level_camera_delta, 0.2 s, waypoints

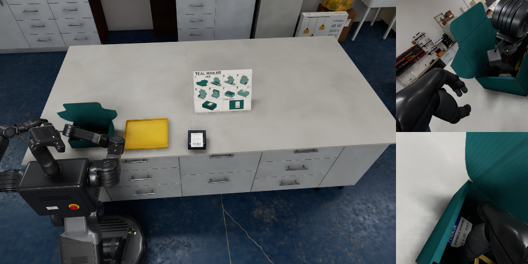R -790 1446 1181, 1 100 1, -7 -1 100, 65, tips 15 5 125, 24 85 126, 7 85 125, -10 42 56, -22 42 51. L -961 1313 1142, 25 90 34, -53 43 -73, 24, tips 15 -27 124, 24 -66 125, 6 -66 125, -10 -40 66, -21 -39 60. Base. Camera 1466, 0 76 65, 100 0 0

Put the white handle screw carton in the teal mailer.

R501503500500500500485t500512500i500495500m500494499r500500501l501500500 L500500500500500500501t500500500i501499501m500500500r500500500l500500500 B500500500
